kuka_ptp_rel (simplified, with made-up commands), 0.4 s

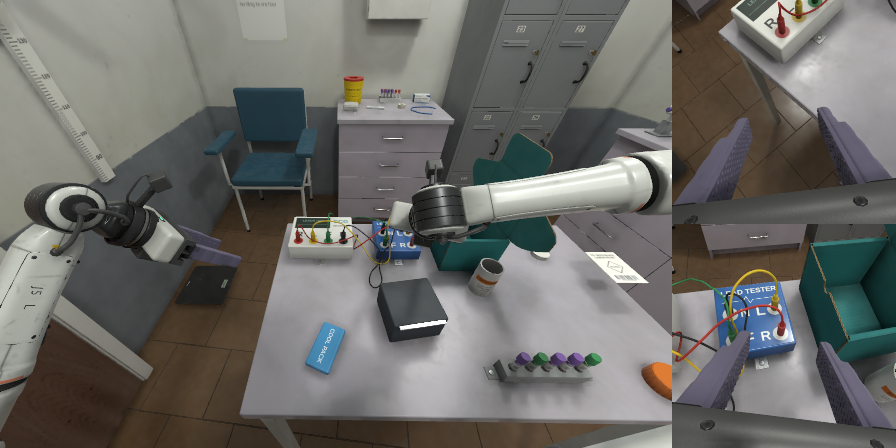R joints 104 54 -116 123 -134 86 110, 520 -328 170, 57 -40 -72, -57 -82 0, 70. L joints 44 24 -24 95 -124 92 -20, 576 120 163, 34 -48 -81, -82 -57 0, 70. Torso joints 380. Base. Camera 152 -22 558, 74 -20 -65, -26 -96 0

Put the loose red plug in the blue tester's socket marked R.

END
